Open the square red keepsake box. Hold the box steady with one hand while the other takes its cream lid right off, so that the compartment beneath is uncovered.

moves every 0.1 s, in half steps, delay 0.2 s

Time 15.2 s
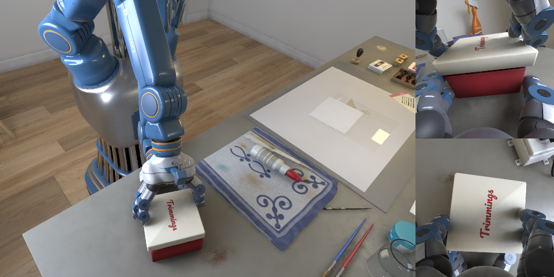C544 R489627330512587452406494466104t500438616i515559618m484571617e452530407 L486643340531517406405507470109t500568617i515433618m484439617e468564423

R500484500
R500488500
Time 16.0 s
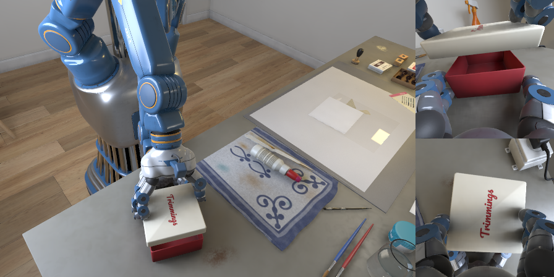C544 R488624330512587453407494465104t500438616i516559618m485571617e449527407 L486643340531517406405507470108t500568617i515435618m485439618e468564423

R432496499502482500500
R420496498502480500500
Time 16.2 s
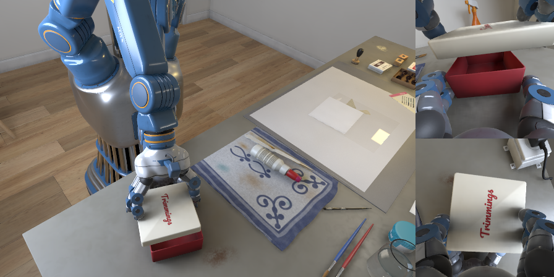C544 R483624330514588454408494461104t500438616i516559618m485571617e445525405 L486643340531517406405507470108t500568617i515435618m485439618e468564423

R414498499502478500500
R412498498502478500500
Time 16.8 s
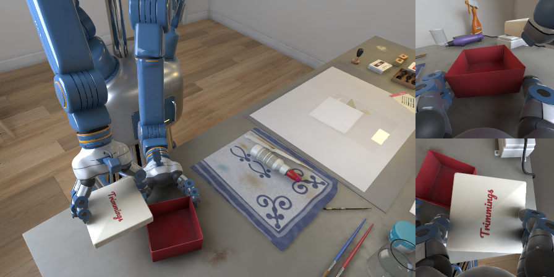C544 R455623329524588460421494439104t500438616i516559618m485571617e414519397 L486643340531517406405507470108t500568617i515435618m485439618e468564423

R449550499500486500500
R473560501502492500500
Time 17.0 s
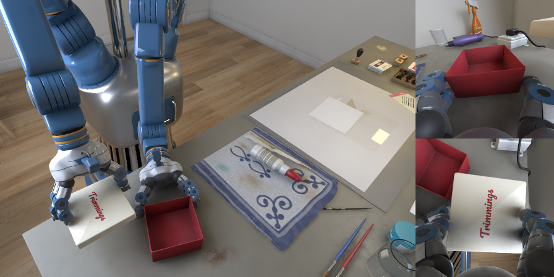C544 R447625329527589462426494433104t500438616i516559618m485571617e405520394 L485643340531517406405507470108t500568617i515435618m485439618e468564423

R492558500
R498548500
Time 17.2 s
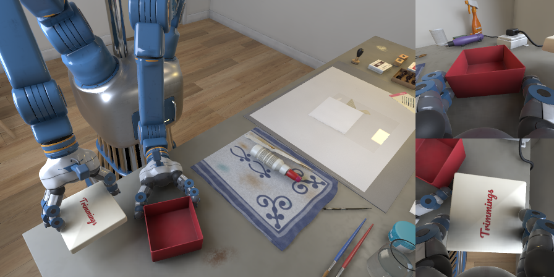C544 R443632329528589464428495431104t500438616i516559618m485571617e402523390 L486643340531517406405507470108t500568617i515435618m485439618e468564423

R498536500
R500524502 Lm502505501
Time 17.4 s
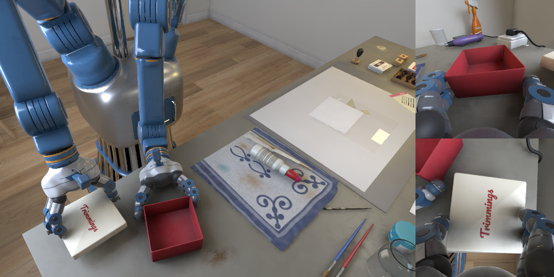C544 R443638329528589464428495431104t500438616i516559618m485571617e404526386 L486643340531517406405507470108t500568617i515435618m485439618e468564423

R500516502 Lt500498501m501504501
R500510500 Lt500499500m500501500
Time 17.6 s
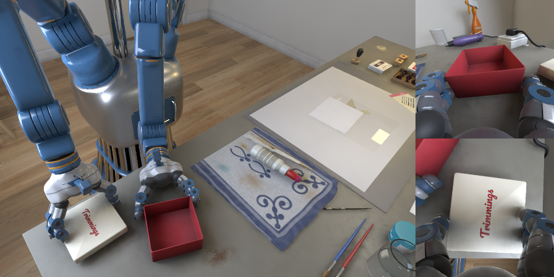C544 R443642329528589464428495431104t500438616i516559618m485571617e405528385 L486643340531517406405507470108t500568617i515435618m485439618e468564423

R500506500 L500500502t500501500i500499500m499499500
Lt500501500i500498500m500498500
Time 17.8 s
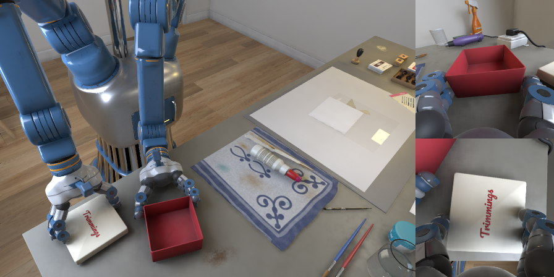C544 R443642329528589464428495431104t500438616i516559618m485571617e405529384 L486643340531517406405507470108t500568617i515435618m485439618e468564423

Lt500502500i500497500m500498500
Lt500502499i500497500m500497500
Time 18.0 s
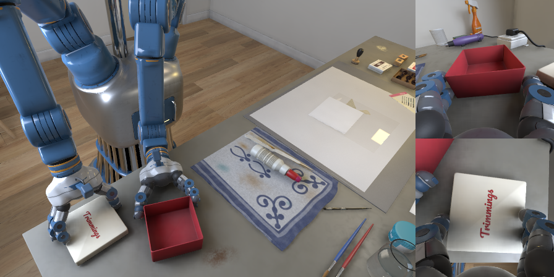C544 R443643329528589464428495431104t500438616i516559618m485571617e406529384 L486643340531517406405507470112t500570616i515433618m485437617e468564423

Lt500506497i500494498m500493500
Rt500521502i502480501m499482506 Lt500511493i500489494m500486496
Rt500508502i501493501m500493503 Li500490494m500486494
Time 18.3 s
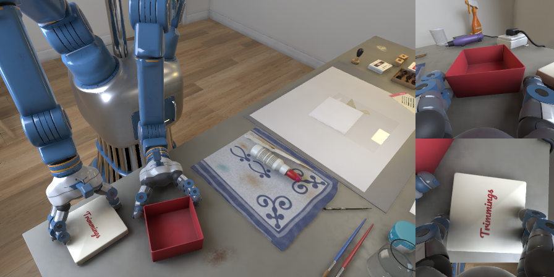C544 R443643329528589464428495431104t500438616i516559618m485571617e406529384 L486643340531517406405507470115t500571616i515431618m485434617e468564423

Rt500499500i500501500m500500501 Lt500507496i500492495
Ri500501500m500501500
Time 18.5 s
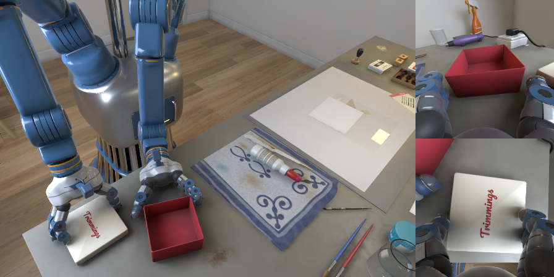C544 R443643329528589464428495431106t500438616i516560618m485572616e406529384 L486643340531517406405507470115t500579611i515424614m485424614e468564423

Rt500498500i500502500m500501500
Rt500498500i500503500m500500499
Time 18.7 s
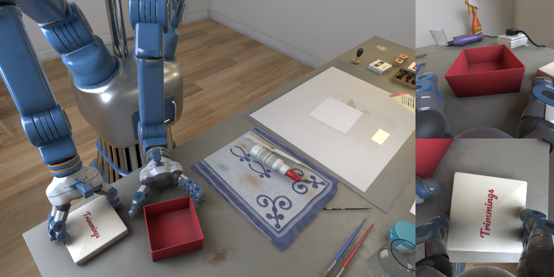C544 R443643329528589464428495431108t500437616i516560618m485574616e406529384 L486643340531517406405507470115t500581610i515422613m485422612e468564423

Rt500495500i500507500m500503497
Rt500489497i499514497m500508494
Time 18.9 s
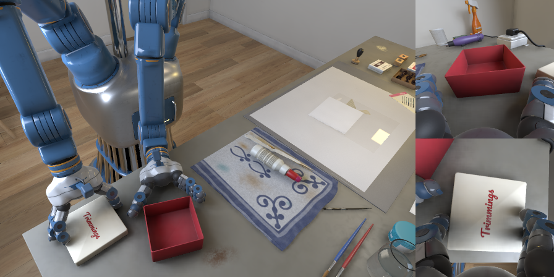C544 R443643329528589464428495431110t500435616i516561618m485574616e406529384 L486643340531517406405507470115t500581610i515421612m485421612e468564423

Rt500487495i499514495m500509493
Rm500506497
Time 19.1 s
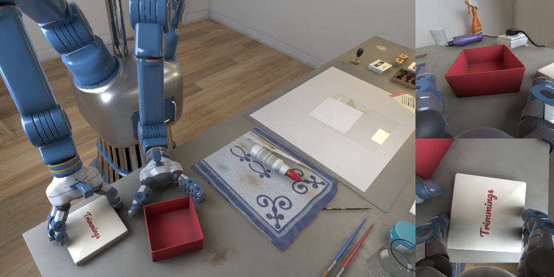C544 R443643329528589464428495431115t500429615i516570617m485578613e406529384 L486643340531517406405507470115t500581610i515421612m485421611e468564423

Rm500501499
Rm500498502
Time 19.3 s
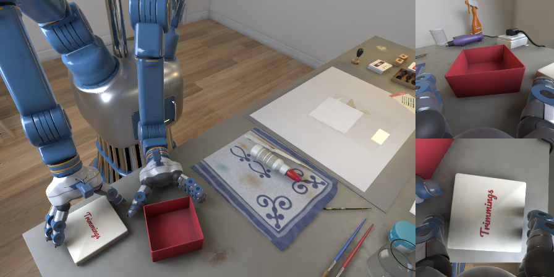C544 R443643329528589464428495431115t500424613i515575615m485581611e406529384 L486643340531517406405507470115t500581610i515421612m485421611e468564423

Rm500495503 L500498502
R500492502 L496498507
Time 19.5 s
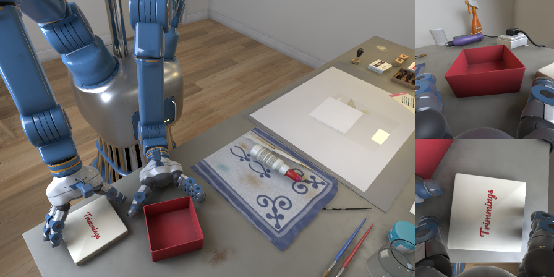C544 R443643329528589464428495431115t500422611i515577613m485580611e406529384 L486643340531517406405507470115t500581610i515421612m485421611e468564423

R498480501 L494498517
R497464503 L490494532e488484505
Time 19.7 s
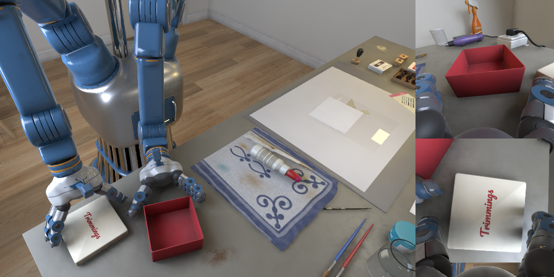C544 R443642329528589464428495431115t500422611i515577613m485579613e405528384 L485643341531517406405507470115t500581610i515421612m485421611e467563423

R494450507 L487490544e485476509
R489442512 L489484551e489470512
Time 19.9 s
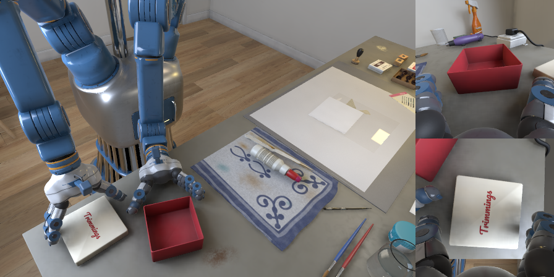C544 R443638329528589464428495431115t500421611i515577613m485578613e404526386 L484643344531517406405507470115t500581610i515421612m485421611e466562424

R486442515 L493478552
R483446518 L496472549
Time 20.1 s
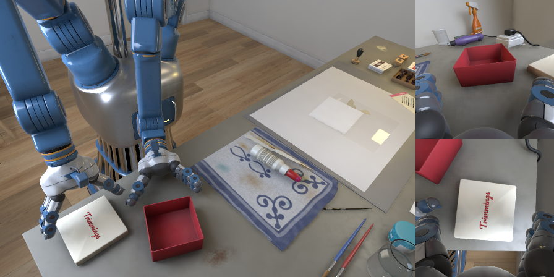C544 R442632331528589464428495431115t500421611i515577613m485578613e401523391 L483641350530517406405507470115t500581610i515421612m485421611e465558425

R481452520 L500470541
R483464516 L503476530
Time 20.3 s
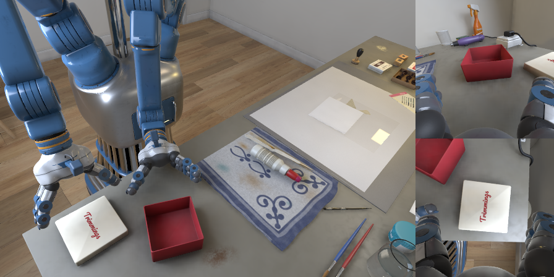C544 R439625333528589464428495431115t500421611i515577613m485578613e398519396 L482637357530517406405507470115t500581610i515421612m485421611e465554427

R491478512 L503486519
R497490505 L502494509
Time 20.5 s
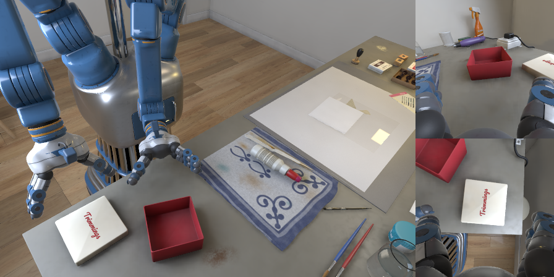C544 R438622335528589464428495431115t500421611i515577613m485578613e395517400 L483635359531517406405507470115t500581610i515421612m485421611e465551428

hold
hold
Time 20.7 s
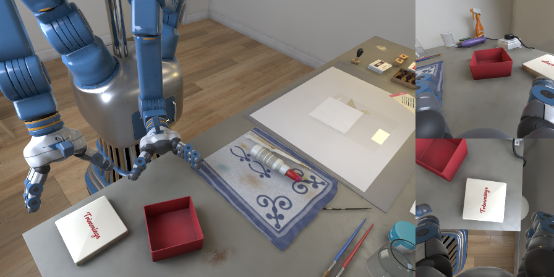C544 R437620335528589464428495431115t500421611i515577613m485578613e395516401 L483634360531517406405507470115t500581610i515421612m485421611e466550429

hold
hold
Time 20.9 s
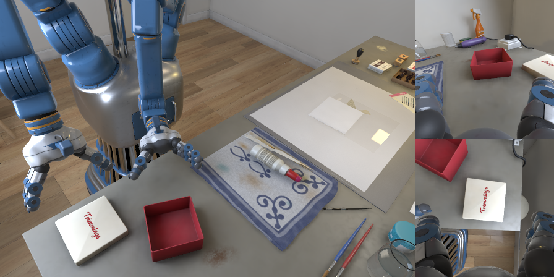C544 R437620335528589464428495431115t500421611i515577613m485578613e394516401 L483634360531517406405507470115t500581610i515421612m485421611e466550429

hold
hold
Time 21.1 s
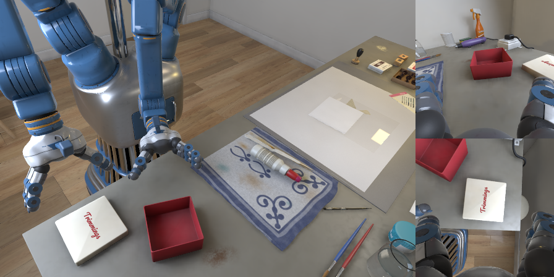C544 R437620335528589464428495431115t500421611i515577613m485578613e395516401 L483634360531517406405507470115t500581610i515421612m485421611e466550429

hold
hold
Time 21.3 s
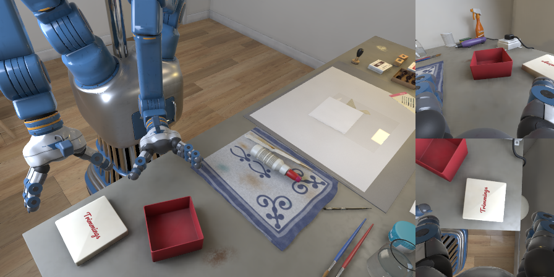C544 R437620335528589464428495431115t500421611i515577613m485578613e395516401 L483634360531517406405507470115t500581610i515421612m485421611e466550429

hold
hold
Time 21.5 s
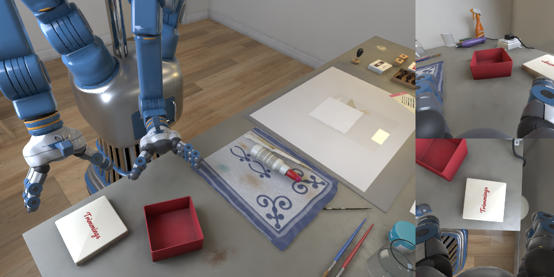C544 R437620335528589464428495431115t500421611i515577613m485578613e395516401 L483634360531517406405507470115t500581610i515421612m485421611e466550429

done
